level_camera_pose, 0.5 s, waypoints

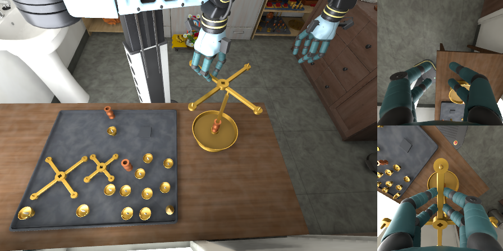R 74 360 411, 3 100 -4, 71 1 71, 5, tips 19 -10 130, 19 11 131, -19 11 131, -19 -10 131. L 446 388 558, 0 100 0, 9 0 -100, 32, tips 19 24 131, 19 -24 131, -19 -24 131, -19 24 131. Base. Camera 686, 4 85 52, 100 -5 0
R519590353503600496571501571005t500500500i500500500m500500500r500500500 L612597390500600500509500400032t500500500i500500500m500500500r500500500 B500500500

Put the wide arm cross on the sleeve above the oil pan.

R524626353507600496570498571000t500526484i500460469m500458465r500541467 L611597390500600500509500400032i500499500r500501500
